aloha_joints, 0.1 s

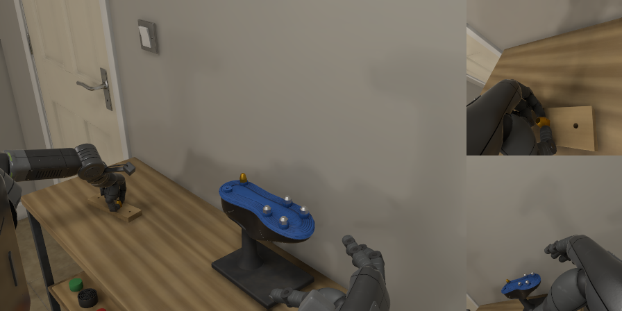R joints 38 38 -15 108 -77 53 -146, 461 -99 357, -21 95 -22, 93 27 25, 96, tips 15 -12 123, 21 106 124, 4 106 125, -13 107 122, -28 104 102. L joints 124 116 -134 82 47 -48 56, 217 761 11, 0 0 -100, -40 -92 0, 4, tips 18 -33 106, 18 -60 107, 6 -44 67, -9 -40 60, -21 -39 54. Torso joints 300. Base. Camera 246 -622 785, 20 88 -43, 97 -24 -6
[2.158, 2.033, -2.345, 1.440, 0.818, -0.832, 0.973, 0.04, 0.018, -0.033, 0.106, 0.018, -0.060, 0.107, 0.006, -0.044, 0.067, -0.009, -0.040, 0.060, -0.021, -0.039, 0.054, 0.665, 0.662, -0.254, 1.893, -1.335, 0.924, -2.549, 1.00, 0.015, -0.012, 0.123, 0.021, 0.106, 0.124, 0.004, 0.106, 0.125, -0.013, 0.107, 0.122, -0.028, 0.104, 0.102, 0.300, 0.000, 0.000, 0.000]

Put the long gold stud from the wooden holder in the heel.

[2.154, 2.031, -2.336, 1.441, 0.824, -0.838, 0.968, 0.00, 0.018, -0.037, 0.104, 0.019, -0.055, 0.105, 0.006, -0.044, 0.065, -0.010, -0.041, 0.058, -0.021, -0.040, 0.053, 0.665, 0.662, -0.255, 1.893, -1.336, 0.923, -2.548, 1.00, 0.015, -0.012, 0.123, 0.021, 0.106, 0.124, 0.004, 0.106, 0.125, -0.013, 0.107, 0.122, -0.028, 0.104, 0.102, 0.300, 0.000, 0.000, 0.000]
